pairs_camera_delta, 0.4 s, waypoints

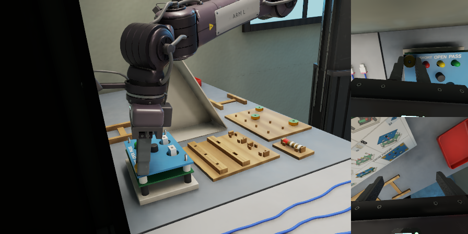R 26 -275 1022, 9 93 36, 10 -37 92, 110. L -60 85 475, -8 94 33, -21 -34 92, 23. Base. Camera 322, -9 -93 -36

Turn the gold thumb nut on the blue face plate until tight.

R: position x=+0 y=+0 z=+0 | L: position x=+0 y=+1 z=-2 rotation rx=+4.8 ry=+49.7 rz=+19.0 grip=+15 | base forward=+0 left=+0 turn_left=+0.0
